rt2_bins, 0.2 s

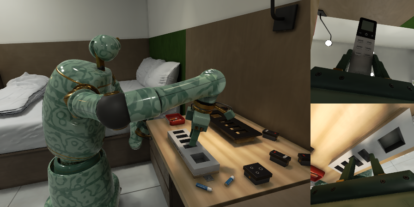R 578 -366 400, -19 16 -97, -27 -96 -11, 38. L 450 82 335, 53 17 83, -30 95 0, 51. Base. Camera 421 -906 718, 5 95 -31, 100 -7 -5

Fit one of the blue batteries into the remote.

0 129 89 127 131 125 110 167 128 128 128 128 128 128 160 128 128 128
